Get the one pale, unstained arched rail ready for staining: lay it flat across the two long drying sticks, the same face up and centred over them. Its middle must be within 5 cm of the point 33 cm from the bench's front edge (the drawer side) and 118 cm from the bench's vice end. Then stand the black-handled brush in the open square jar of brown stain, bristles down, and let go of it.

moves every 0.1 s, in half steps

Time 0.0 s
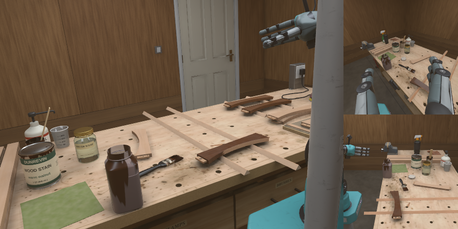C517 R560512433408529526526497596106t500436622i519562623m500562623r481562623

hold
Ri500502499r500502499
Ri500509496r500509496
Ri500512494r500512494
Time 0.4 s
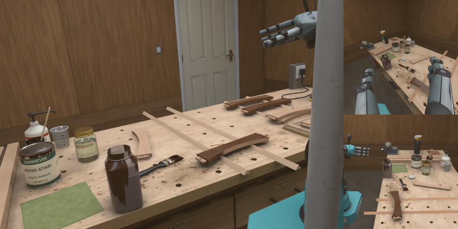C517 R560512433408529526526497596106t500436622i519565622m500562623r481565622

Ri500519488r500519488
Ri500515490r500515490
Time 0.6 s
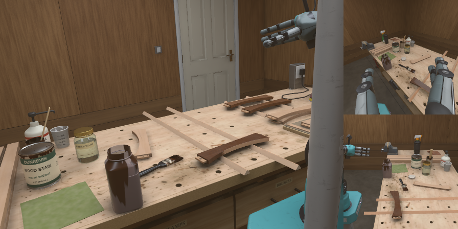C517 R560512433408529526526497596106t500436622i519574618m500562623r481574618

Ri500511492r500511492
Ri500507495r500507495
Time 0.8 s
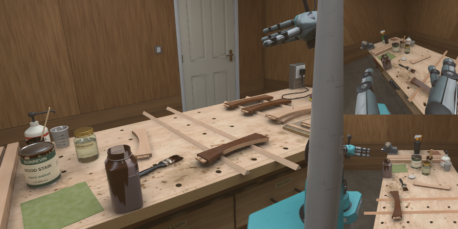C517 R560512433408529526526497596106t500436622i519583611m500562623r481583611

hold
hold
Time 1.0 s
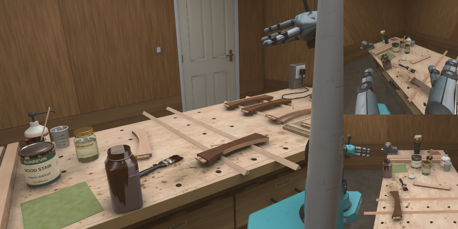C517 R560512433408529526526497596106t500436622i519585609m500562623r481585609

R496500499503502497500t500504500m500496500
R492502498506504493500t500507500m500493500
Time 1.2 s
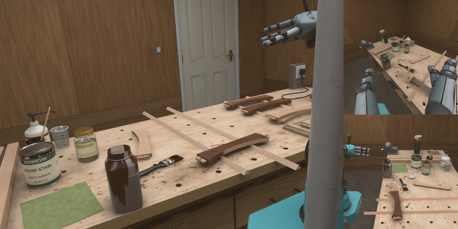C517 R559512433409530527527495596106t500438622i519585610m500560624r481585610

R483506494513506486500t500510500m500490500
R469512493522510476500t500511500m500490500
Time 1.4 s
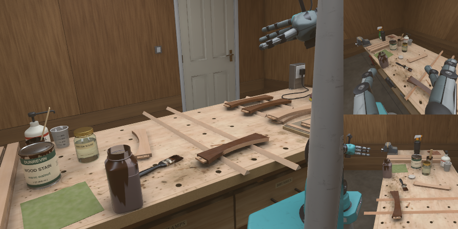C517 R557513433412534532529487595095t500444622i519585610m500554624r481585610

R456520497526512465500t500510499m500490499
R447526501529512459500t500508499m500489499
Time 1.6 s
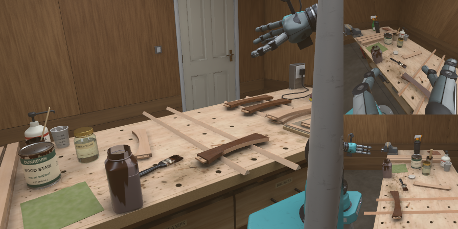C517 R552515433419542540531473591083t500450622i519585610m500547623r481585610

R445532507528510457500t500506500m500489500
R448534513523508458500t500506500m500495500
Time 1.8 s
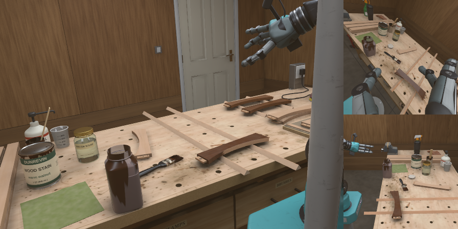C517 R546519434428551548528459587074t500453622i519585610m500541623r481585610

R451532516521504461500t500506500m500495500
R464524515516502473500t500508500m500496500
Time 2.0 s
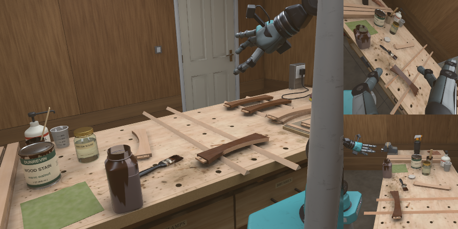C517 R542522435436556552523449583069t500456622i519585610m500539623r481585610

R477516511508500483500t500499500m500495500
R485512511504500489500t500509500i500499500m500480498r500499500
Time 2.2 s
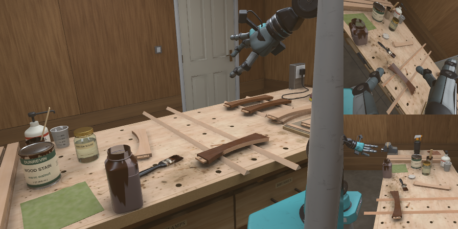C517 R540524436439558554520446581064t500457622i519585610m500536623r481585610

R485512511502498490500t500499500i500501499m500499500r500501499
R485510511502498490500t500503499
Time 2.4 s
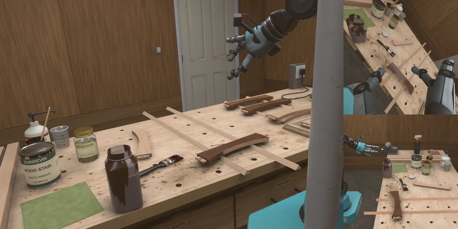C517 R538525438442560555518444581055t500459622i519583611m500530623r481583611

R486510509504498491500t500502500
R486510507504498489500i500503497r500503497
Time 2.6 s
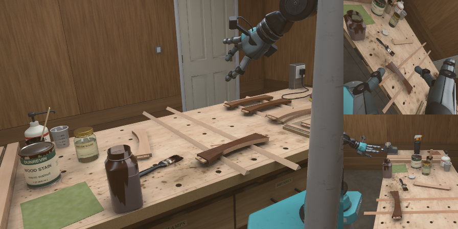C517 R537526439443561555515442580060t500460622i519584611m500535623r481584611

R486512509504498489500t500502500i500503497r500503497
R484510509504498489500
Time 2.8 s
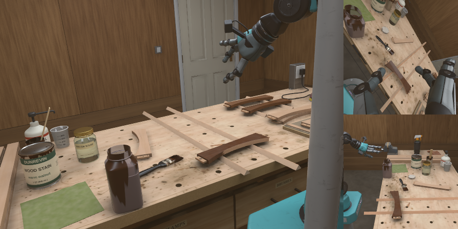C517 R535527440446563556512440579060t500461622i519584611m500536623r481584611

R476516515505496485500i500502498r500502498
R454532535510490472500
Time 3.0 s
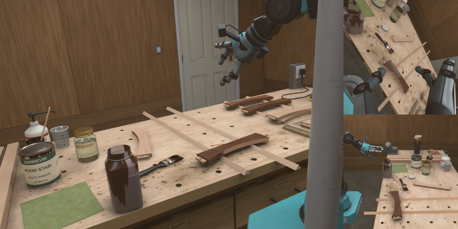C517 R532529442449565556506437578060t500462622i519583611m500536623r481583611

R435548555513484460500
R429556564509480459500i500502498r500502498
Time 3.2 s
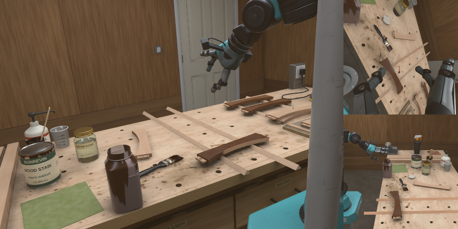C517 R524535448456570556490434574059t500462622i519583611m500536623r481583611

R432554569506476462500
R435552572505474466500
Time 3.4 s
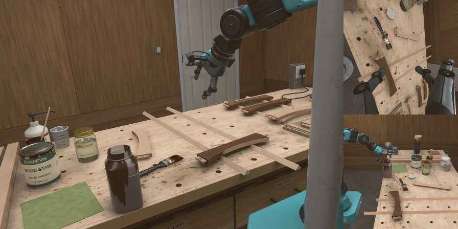C517 R517541456462575554473435571059t500462622i519582612m500536623r481582612

R439552575505472468500i500502498r500502498
R441554575504470470500
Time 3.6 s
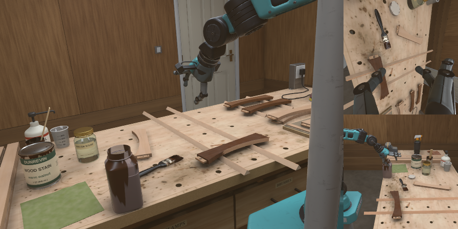C517 R510547464465579551458438567059t500462622i519582612m500536623r481582612

R443554574504468472500i500502498r500502498
R443556576504468472500i500502498r500502498
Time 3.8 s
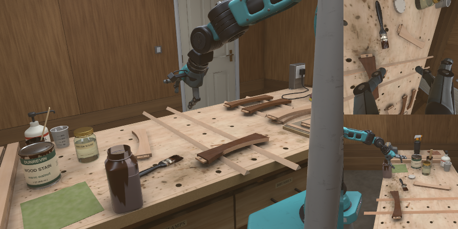C517 R503553472468582548444443560059t500462622i519581613m500536623r481581613

R445558576504470472500
R445560574504470472500
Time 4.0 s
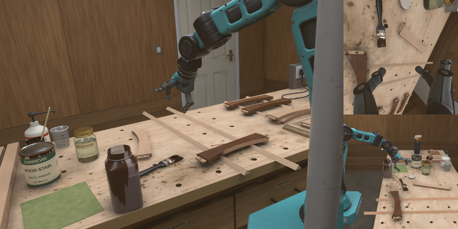C517 R497560480472585545431449552059t500462622i519580614m500536623r481580614

R445560572502468472500
R445558572502468472500i500504497r500504497
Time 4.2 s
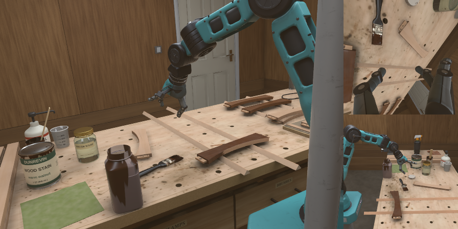C517 R491566488476587542420457543059t500462622i519580614m500536623r481580614

R444560572504468472500
R444560572506468475500
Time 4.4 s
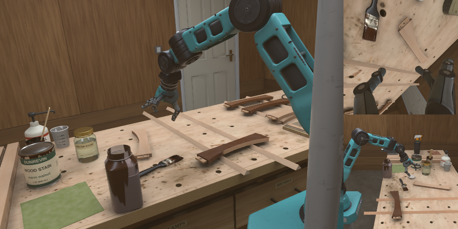C517 R485573496480589541412466532059t500462622i519582612m500536623r481582612

R444560572505468477500i500503497r500503497
R444558572505468477500i500503497r500503497
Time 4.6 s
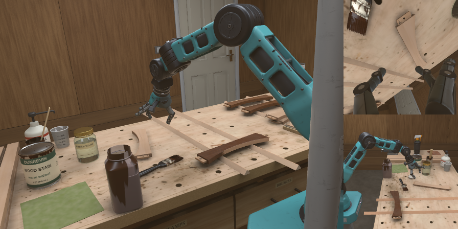C517 R478579504483590540406474520059t500462622i519583611m500536623r481583611

R444560572507468479500i500503497r500503497
R444560572508466481500i500502498r500502498
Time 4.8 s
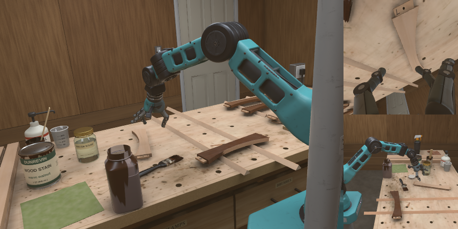C517 R472586512486591540402481508059t500462622i519583612m500536623r481583612

R448558569508466483500
R456554560505470485500
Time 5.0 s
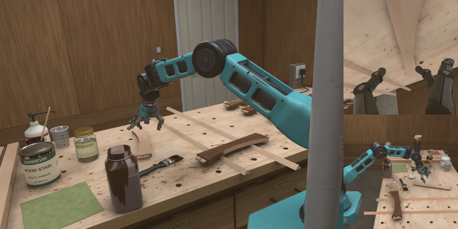C517 R467592519487591540401488495059t500462622i519582612m500536623r481582612

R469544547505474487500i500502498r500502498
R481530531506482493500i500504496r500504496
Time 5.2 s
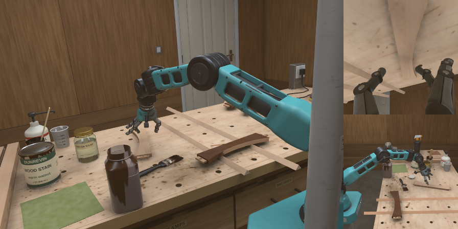C517 R464597523487591540401492486059t500462622i519581613m500536623r481581613

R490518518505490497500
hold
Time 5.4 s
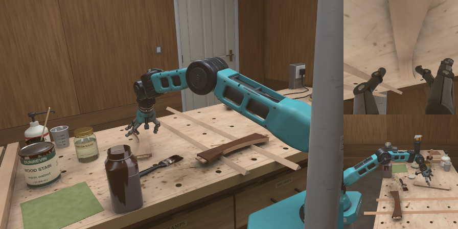C517 R463598525487590541402493483059t500462622i519582612m500536623r481582612

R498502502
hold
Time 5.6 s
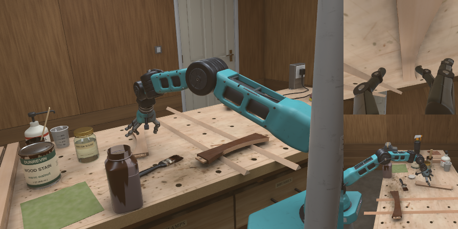C517 R462598525487590541402493483059t500462622i519582612m500536623r481582612

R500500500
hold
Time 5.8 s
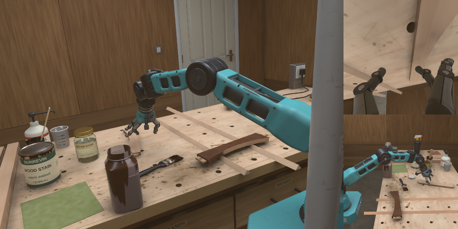C517 R463598525487590541402493483059t500462622i519582612m500536623r481582612

hold
R490502500500494500500t500499500m500502500
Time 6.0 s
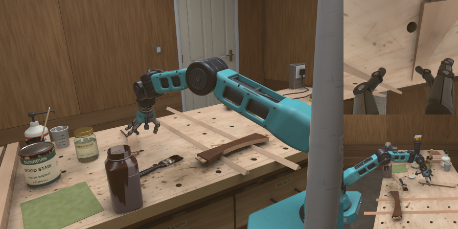C517 R462598525486590541402493482059t500462622i519582612m500536623r481582612

R478506499500486500500
R467514501500480500500
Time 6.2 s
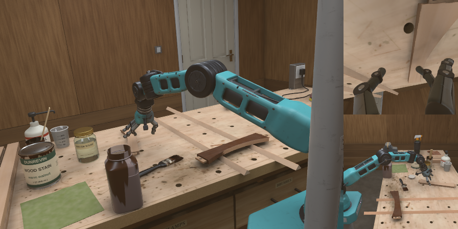C517 R459599525484590540403493476061t500461622i519582612m500537623r481582612

R462524504500478500500
R468534507500484500500
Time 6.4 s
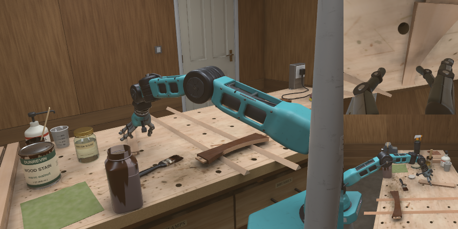C517 R455602525481590538405493468062t500461622i519582612m500538623r481582612

R477538511500492500500
R487536512
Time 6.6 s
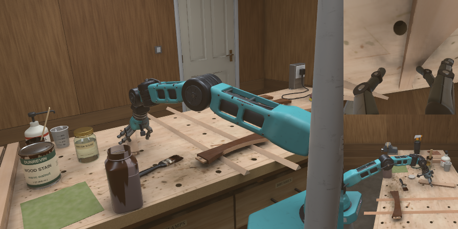C517 R453606527480590538406493467062t500461622i519582612m500538623r481582612

R492530509
R497528505
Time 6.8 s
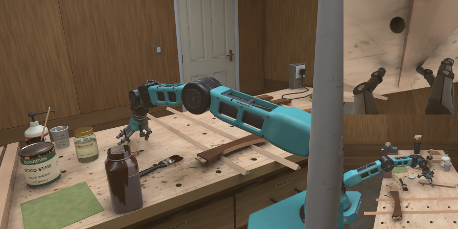C517 R452606527478590538406492466061t500461622i519582612m500537621r481582612

R502528502
R504528501m500501503
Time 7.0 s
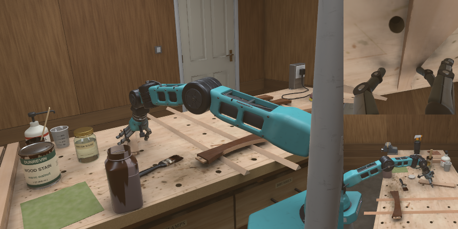C517 R452607528477590538406491466061t500461622i519582612m500537621r481582612

hold
Rm500501504
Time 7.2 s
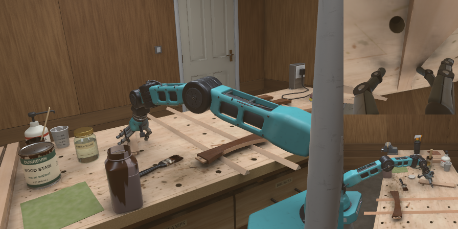C517 R452607528477590538406491466061t500461622i519582612m500537621r481582612

hold
Rt500498500m500503505
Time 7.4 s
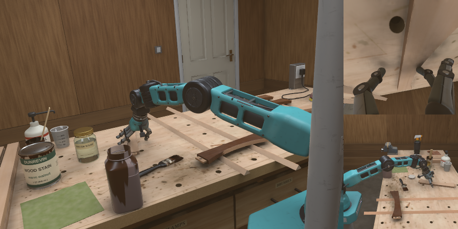C517 R452607528477590538407490466061t500461622i519582612m500537621r481582612

R505520497t500496500m500506504
R507514495m500507504
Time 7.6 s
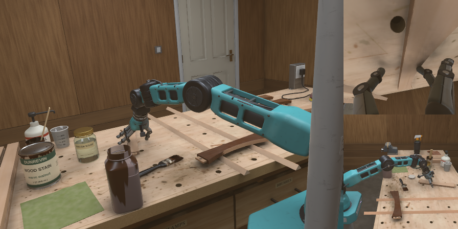C517 R452606528477590538406490466065t500459622i519582612m500539624r481582612

R508502491497508495500m500507503
R509490488496516501500m500507502
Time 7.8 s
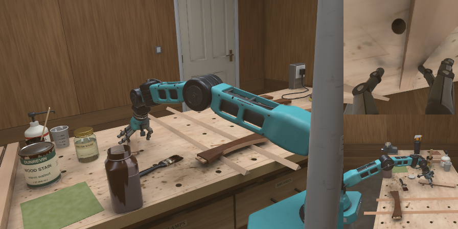C517 R453606527479590537405490470071t500458622i519582612m500544626r481582612

R506482489492530510500m500505500
R503476495488544518500m500499498
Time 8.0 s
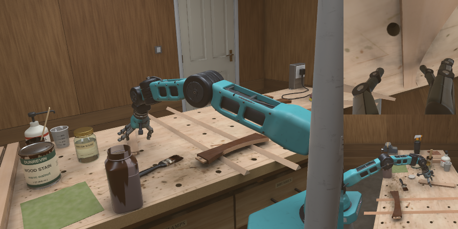C517 R454604526479591536403484483073t500458622i519582612m500546626r481582612

R500486500485554523500m500496498
R498490502483560529500m500496498
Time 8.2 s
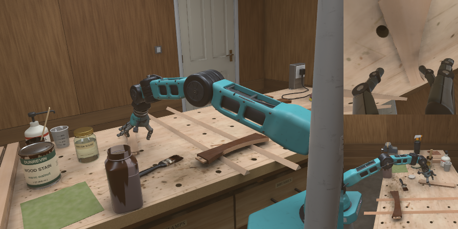C517 R453602526478591536404474506070t500458622i519582612m500543624r481582612

R497494503483562531500
R496494501481562531500
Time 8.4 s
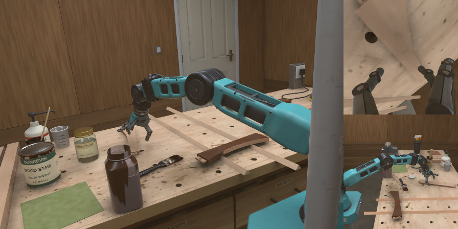C517 R453602526476590536411464530069t500458622i519582612m500541623r481582612

R496496501481562531500
R495494503481564531500
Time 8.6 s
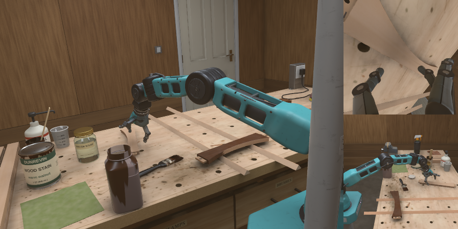C517 R452601526474590535426458552069t500457622i519582612m500541623r481582612

R495494503481564531500
R497496503481564529500
